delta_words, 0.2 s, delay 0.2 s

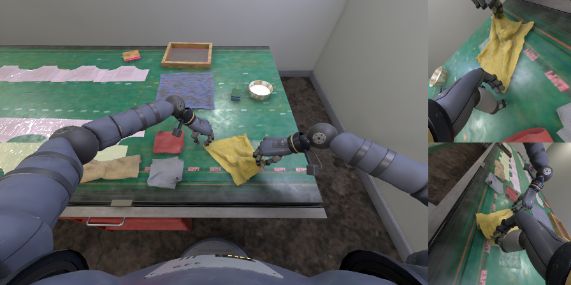R 180 573 309, -8 100 2, -97 -9 24, 0, tips 17 43 123, 23 56 125, 6 54 124, -10 43 56, -22 41 51. L -55 633 444, -10 99 0, -99 -10 0, 19, tips 15 -30 125, 23 -65 126, 6 -64 125, -10 -40 66, -22 -39 60. Base. Head 0 55. Camera 1500, 0 82 57, 100 0 0

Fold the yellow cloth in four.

R right 17 down 4 away 9 cw 2 open 1t501515494i499490497m500493497r500500500l500500500 L left 1 down 2 away 1 tipaway 0 close 1t500500500i500501500m500500500r500500500l500500500 B500500500
